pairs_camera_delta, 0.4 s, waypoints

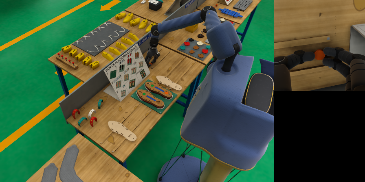R 127 -250 2204, -9 72 69, -73 42 -53, 19, tips 0 -23 158, 15 19 160, -15 19 160. Base. Camera 1484, 0 -67 -74

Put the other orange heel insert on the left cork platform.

position x=+13 y=-42 z=-67 rotation rx=+0.0 ry=-0.1 rz=-0.6 grip=-15 thumb thumb_x=+0 thumb_y=+9 thumb_z=-4 index index_x=+0 index_y=-8 index_z=-4 middle middle_x=+0 middle_y=-9 middle_z=-4 | base forward=+0 left=+0 turn_left=+0.0
